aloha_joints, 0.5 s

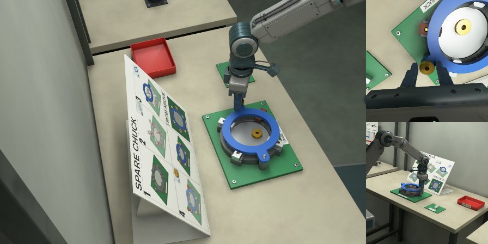R joints 1 33 -4 91 3 56 14, 610 -35 81, 0 0 -100, 33 94 0, 38. Torso joints 482. Base. Camera 781 741 938, 0 -64 -77, -100 8 -6
[0.009, 0.581, -0.076, 1.586, 0.048, 0.977, 0.238, 0.34, 0.482, 0.000, 0.000, 0.000]

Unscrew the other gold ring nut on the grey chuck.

[-0.165, 0.602, -0.327, 1.585, 0.218, 0.994, 1.191, 0.34, 0.482, 0.000, 0.000, 0.000]
